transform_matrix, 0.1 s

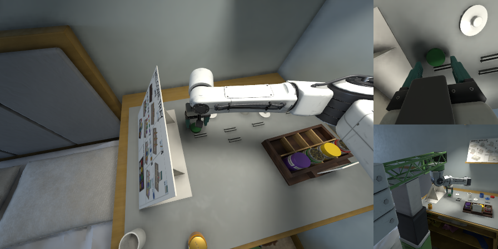R 804 72 56, 0 0 -100, -6 -100 0, 72. Base. Head -12 58. Camera 510 181 542, 52 -11 -85, -21 -98 0
matrix: 0.998 -0.061 -0.002 0.804 -0.061 -0.998 0.000 0.072 -0.002 0.000 -1.000 0.056; gripper: 0.072
base: 0.000 0.000 0.000
head: -0.208 1.012

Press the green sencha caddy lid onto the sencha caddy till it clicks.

matrix: 0.998 -0.061 -0.001 0.805 -0.061 -0.998 0.001 0.072 -0.001 -0.001 -1.000 0.052
